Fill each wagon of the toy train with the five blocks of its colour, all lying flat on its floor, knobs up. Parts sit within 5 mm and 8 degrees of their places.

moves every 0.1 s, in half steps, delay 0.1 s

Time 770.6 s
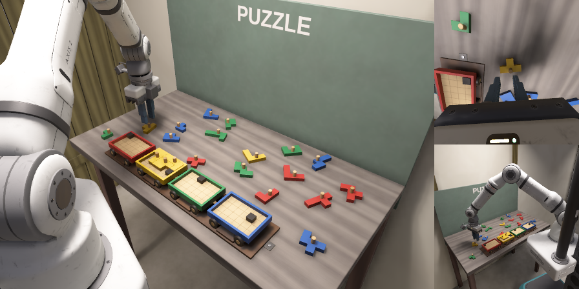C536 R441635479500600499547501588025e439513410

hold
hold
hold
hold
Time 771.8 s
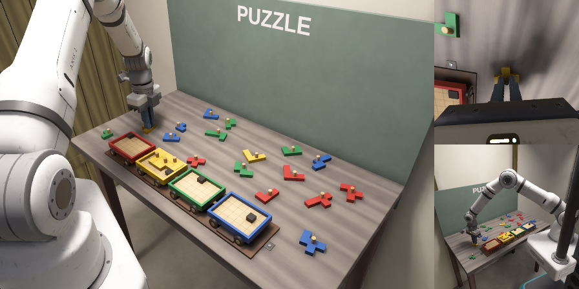C536 R441642481500600500546500589008e439518414

R500500500
R500498500
R500482497
R501462496500504500500
R506432476501518499500
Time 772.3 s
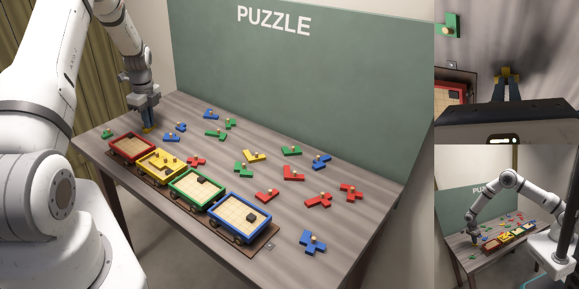C536 R440641481500600500546500589008e439518413

R514418453500536500500
R521426423500560500500
R527454402497578500500
R530482387497586500500
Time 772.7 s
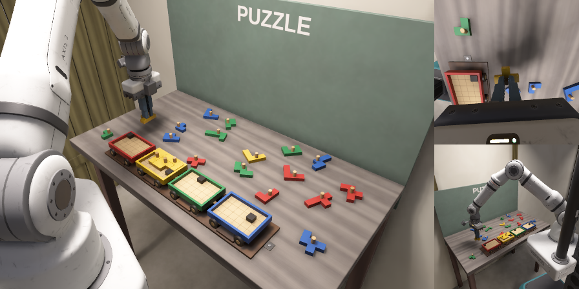C536 R443627472500600501565499576008e440504404

R532494385499588499500
R532500385499590499500
R531500386499590499500
R531500386500590500500
